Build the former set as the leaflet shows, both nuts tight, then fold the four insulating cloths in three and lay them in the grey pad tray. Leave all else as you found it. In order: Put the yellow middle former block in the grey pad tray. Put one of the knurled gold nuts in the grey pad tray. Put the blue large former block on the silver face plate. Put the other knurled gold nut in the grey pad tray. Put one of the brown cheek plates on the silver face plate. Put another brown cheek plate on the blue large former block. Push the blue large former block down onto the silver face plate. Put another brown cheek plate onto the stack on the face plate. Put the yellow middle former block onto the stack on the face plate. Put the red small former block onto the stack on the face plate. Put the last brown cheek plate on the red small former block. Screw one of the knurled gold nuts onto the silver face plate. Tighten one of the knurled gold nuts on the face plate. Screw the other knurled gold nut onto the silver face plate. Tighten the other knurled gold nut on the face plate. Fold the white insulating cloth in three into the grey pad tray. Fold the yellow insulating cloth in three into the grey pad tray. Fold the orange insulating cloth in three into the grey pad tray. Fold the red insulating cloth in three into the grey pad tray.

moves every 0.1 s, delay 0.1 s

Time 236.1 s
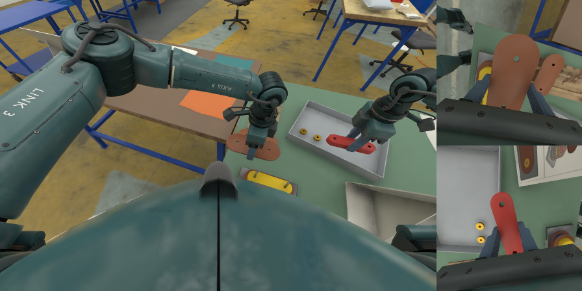C555 R606609326500600500467500405035e631534258 L529612323500600500532500595071e458535312 E500555

R519488505 L537506484500503500500
R515490504 L529506487
R510493503 L519505491
R505496502 L509503495500500499500
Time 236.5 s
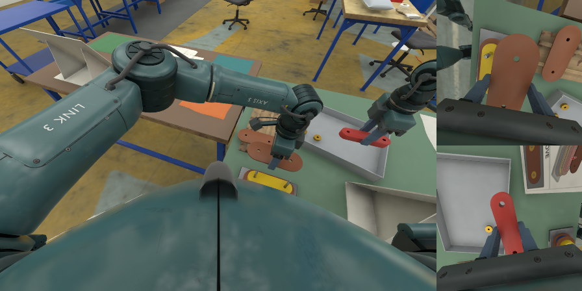C555 R614604329500600500467500405035e632534256 L545615316499600500536500593071e473539308 E500555

hold
hold
hold
L498500497
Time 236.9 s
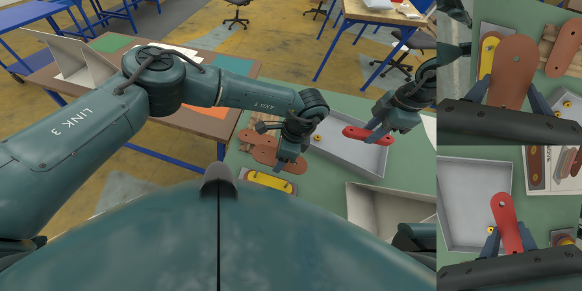C555 R615603329500600500467500405035e632534256 L547616315500600500536500593071e476540307 E500555

L497501493
L495501489
L494502487
L494502486
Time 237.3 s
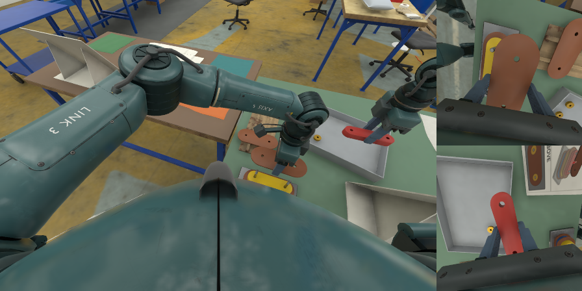C555 R615603329500600500467500405035e632534256 L546616312500600500536500593071e474539307 E500555

L494502485
L493502485
L494503487
L496503491500499500500
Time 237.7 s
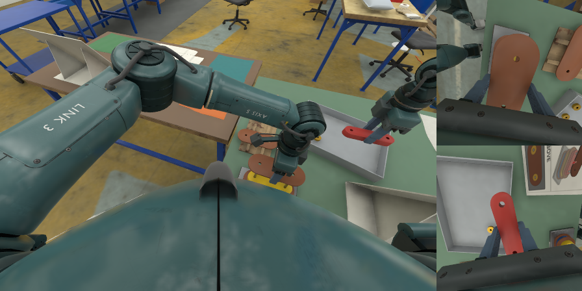C555 R615603329500600500467500405035e632534256 L543617306500600500536500593071e472538308 E500555

L498503495
L499502498
hold
hold
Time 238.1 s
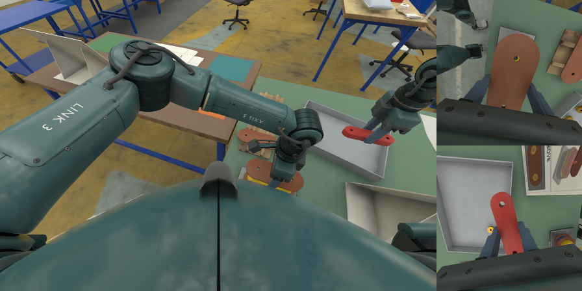C555 R615603329500600500467500405035e632534256 L542618303500600500536500593071e471539309 E500555

L500501500500500500506
L501502500
L501503499
L500504499
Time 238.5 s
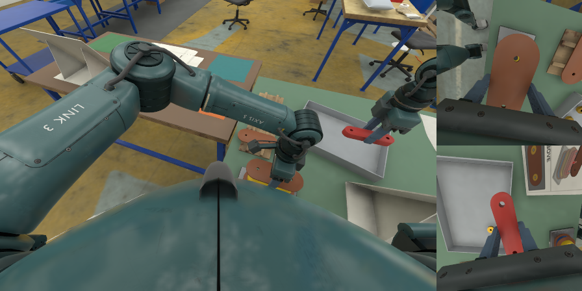C555 R615603329500600500467500405035e632534256 L542619303500600500536500593071e471539308 E500555

L499505500
L500505500
L500503500
hold
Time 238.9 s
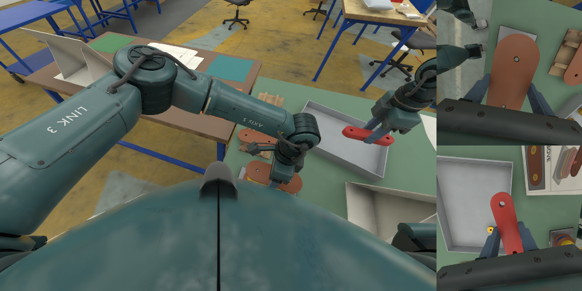C555 R615603329500600500467500405035e632534256 L542621303500600500536500593071e472540308 E500555

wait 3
L500501500
L500503500
L500505500
L500505500
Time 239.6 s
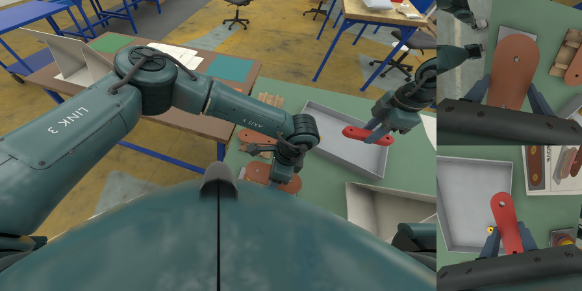C555 R615603329500600500467500405035e632534256 L542622303500600500536500593071e472541308 E500555

L500504500
L500504500
L500504500
L500504500
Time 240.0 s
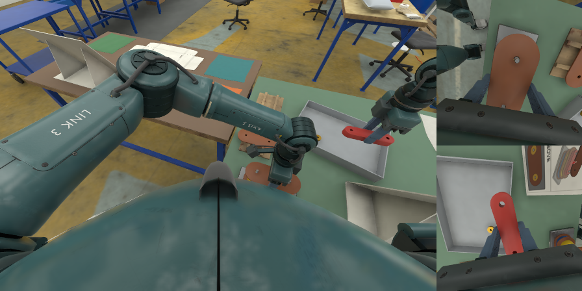C555 R615603329500600500467500405035e632534256 L542624303500600500536500593071e472542308 E500555

L500504500
L500505500
L500505500
L500504500
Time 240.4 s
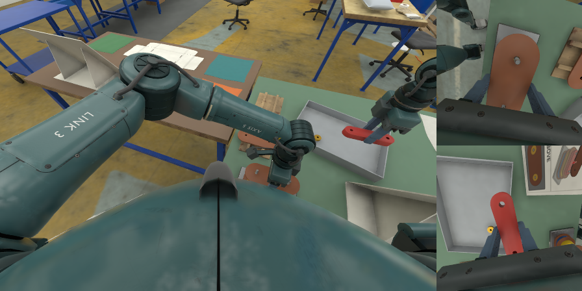C555 R615603329500600500467500405035e632534256 L542626303500600500536500593071e472543308 E500555

hold
hold
hold
L500504500
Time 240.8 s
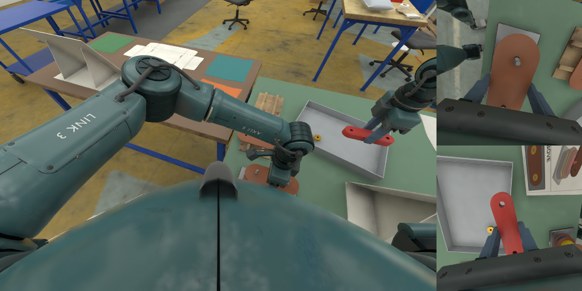C555 R615603329500600500467500405035e632534256 L542627303500600500536500593071e473544308 E500555

L500508500e500510499
Re500496501 L500509499e498514499
L500508500e500513498
L500505500
